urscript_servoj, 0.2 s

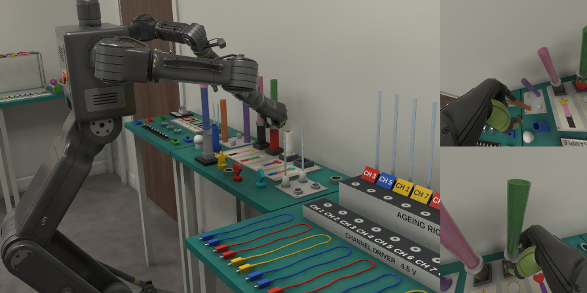R joints 80 16 -104 83 32 -54 128, 607 30 865, 21 50 -84, 91 -41 -1, 17, tips 15 24 124, 15 69 125, 6 43 67, -10 40 59, -21 40 54. L joints 96 46 -96 119 57 -96 103, 478 198 986, 0 0 -100, -86 -51 0, 20, tips 15 -22 124, 15 -72 125, 7 -44 74, -10 -40 66, -21 -39 60. Torso joints 415. Base. Camera -184 -1518 1352, 34 89 -31, 93 -37 -6
servoj([1.3937, 0.2818, -1.8116, 1.4460, 0.5596, -0.9462, 2.2384]) # right
rq_move(209) # right
set_thumb([0.015, 0.024, 0.124]) # right
set_index([0.015, 0.069, 0.125]) # right
set_middle([0.006, 0.043, 0.067]) # right
set_ring([-0.010, 0.040, 0.059]) # right
set_little([-0.021, 0.040, 0.054]) # right
servoj([1.6798, 0.7984, -1.6669, 2.0841, 0.9986, -1.6733, 1.7972]) # left
rq_move(201) # left
set_thumb([0.015, -0.022, 0.124]) # left
set_index([0.015, -0.072, 0.125]) # left
set_middle([0.007, -0.044, 0.074]) # left
set_ring([-0.010, -0.040, 0.066]) # left
set_little([-0.021, -0.039, 0.060]) # left
set_torso([0.415])
set_base([0.000, 0.000, 0.0000])

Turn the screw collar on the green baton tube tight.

servoj([1.3503, 0.1143, -1.7679, 1.3594, 0.5326, -1.3481, 2.5431]) # right
rq_move(248) # right
set_thumb([0.016, 0.035, 0.122]) # right
set_index([0.016, 0.059, 0.122]) # right
set_middle([0.006, 0.043, 0.065]) # right
set_ring([-0.010, 0.041, 0.058]) # right
set_little([-0.021, 0.040, 0.053]) # right
servoj([1.6787, 0.7982, -1.6676, 2.0838, 0.9973, -1.6725, 1.7976]) # left
set_index([0.016, -0.071, 0.125]) # left
set_ring([-0.010, -0.041, 0.066]) # left
set_base([0.000, 0.000, -0.0004])
